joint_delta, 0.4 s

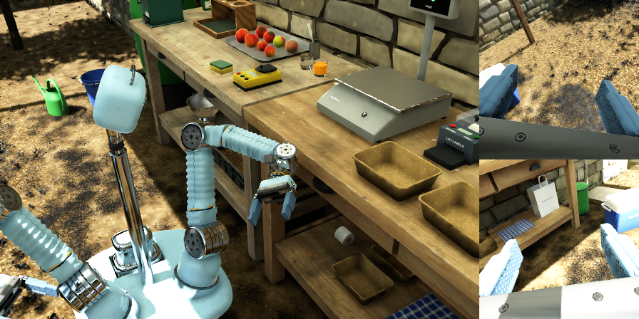R joints -10 -31 -29 112 45 69 93, 349 -296 132, 62 76 -19, 78 -63 0, 94. L joints 15 -32 -14 117 53 71 62, 340 286 130, 69 -69 -21, -70 -57 -44, 94. Torso joints 155. Camera 1156 -188 906, -76 37 -53, 47 88 -6

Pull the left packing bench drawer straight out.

R511491540534509487543462 L518483504508502481525500
